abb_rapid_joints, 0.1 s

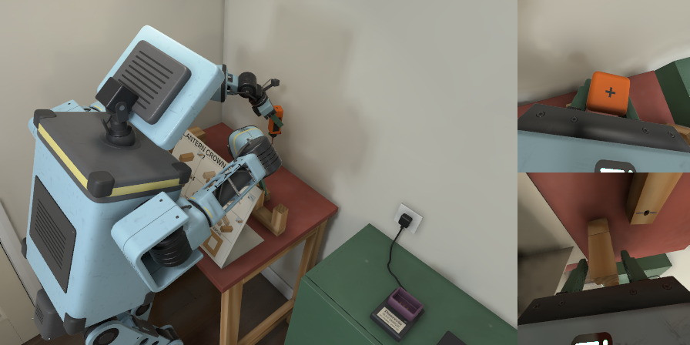R joints 122 -5 -128 72 -76 88 -22, 510 -77 86, 1 -53 -85, 100 1 0, 60. L joints 119 16 -98 57 -91 51 -163, 740 73 246, 57 -30 -77, -46 -89 0, 42. Torso joints 459. Base. Camera -239 -782 1072, 55 52 -65, 73 -67 8
T_ROB_R: MoveAbsJ [122.2,-4.6,-127.5,72.4,-76.2,88.1,-21.7], vmax, fine, tool0;
T_ROB_R: g_MoveTo 60.3;
T_ROB_L: MoveAbsJ [118.6,15.8,-98.4,57.4,-90.6,50.8,-162.6], vmax, fine, tool0;
T_ROB_L: g_MoveTo 41.7;
Set_torso [459.5];
Set_base [0.0,0.0,0.0];

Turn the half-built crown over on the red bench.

T_ROB_R: MoveAbsJ [122.2,-4.4,-127.4,72.6,-76.3,88.0,-21.6], vmax, fine, tool0;
T_ROB_R: g_MoveTo 64.3;
T_ROB_L: MoveAbsJ [118.8,15.9,-98.4,57.5,-90.6,50.9,-162.5], vmax, fine, tool0;
T_ROB_L: g_MoveTo 31.8;
